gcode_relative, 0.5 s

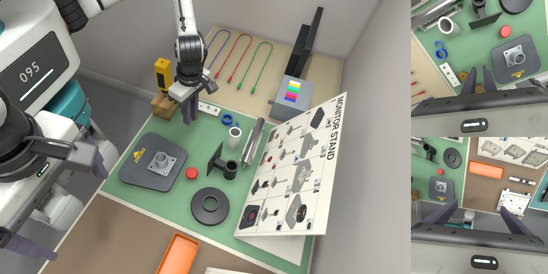R 380 -200 357, 0 0 -100, 0 -100 0, 128. L 408 220 116, 0 -1 -100, -32 -95 1, 20. Base. Camera 607 -271 770, -16 55 -82, 94 33 4

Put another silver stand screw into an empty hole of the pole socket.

T2 G91 G1 X10.8 Y88.5 Z-18.3 A0.2 B0.0 C13.4 S19.6
